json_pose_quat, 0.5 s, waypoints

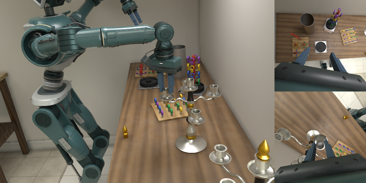R 552 -416 1051, 1 0 -100, -81 58 0, 28. L 437 262 1186, 41 -10 -91, -25 -97 0, 68. Base. Camera 517 -1272 1439, -8 91 -41, 99 4 -10
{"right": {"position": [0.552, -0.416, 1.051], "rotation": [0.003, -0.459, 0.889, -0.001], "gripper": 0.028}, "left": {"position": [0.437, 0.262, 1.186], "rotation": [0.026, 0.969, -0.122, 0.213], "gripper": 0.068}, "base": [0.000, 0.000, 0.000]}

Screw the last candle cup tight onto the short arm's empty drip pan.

{"right": {"position": [0.551, -0.415, 1.051], "rotation": [0.004, -0.235, 0.972, -0.001], "gripper": 0.000}}
